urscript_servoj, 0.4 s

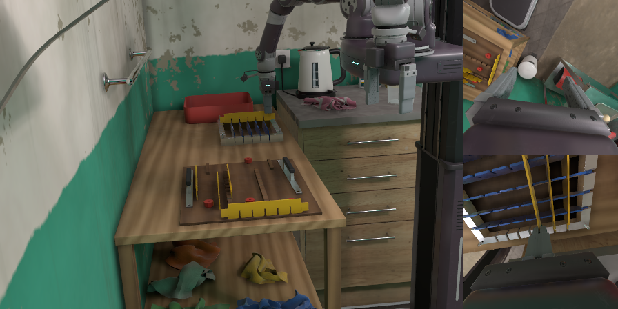R joints 58 74 7 70 0 29 122, 315 -591 81, 0 1 -100, 0 -100 -1, 2. L joints 63 1 32 119 0 28 -42, 186 432 318, -1 0 -100, -35 94 0, 94. Torso joints 917. Base. Camera 560 1507 571, -4 -95 -30, -100 6 -6
servoj([1.0087, 1.2939, 0.1154, 1.2273, 0.0081, 0.5088, 2.1272]) # right
rq_move(250) # right
servoj([1.0949, 0.0163, 0.5582, 2.0781, -0.0055, 0.4937, -0.7318]) # left
rq_move(0) # left
set_torso([0.917])
set_base([0.000, 0.000, 0.0000])

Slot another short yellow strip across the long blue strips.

servoj([1.0102, 1.3854, 0.1130, 1.1504, 0.0105, 0.4941, 2.1233]) # right
rq_move(255) # right
set_base([0.000, 0.000, 0.0001])
